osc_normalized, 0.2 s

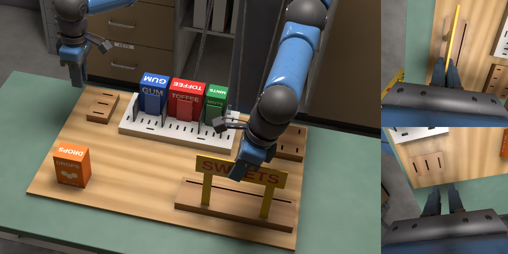R 601 -220 154, 0 0 -100, 96 29 0, 20. L 691 277 172, 7 -25 -97, -96 -28 0, 7. Base. Camera 1453 538 1078, -64 -32 -70, -49 87 5

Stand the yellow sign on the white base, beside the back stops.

[0.000, 0.000, 0.000, 0.000, 0.000, 0.000, 0.57, 0.000, 0.000, 0.000, 0.000, 0.000, 0.000, 1.00, 0.000, 0.000, 0.000]
